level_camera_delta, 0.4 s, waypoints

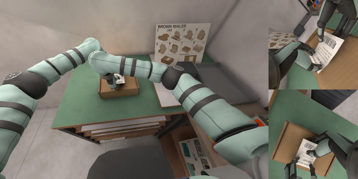R -83 404 358, 22 63 75, -9 78 -63, 18, tips 13 24 105, 18 55 105, 3 54 105. L -97 419 428, 1 100 0, -100 1 -8, 44, tips 12 -11 104, 18 -68 105, 3 -68 105. Base. Head -8 44. Camera 502, 2 80 60, 100 -2 0

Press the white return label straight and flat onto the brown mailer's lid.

R504497486500500500501t500500499m500499500 L499506500500500499501t503500501i500500500m499500501 B500499500 E500500
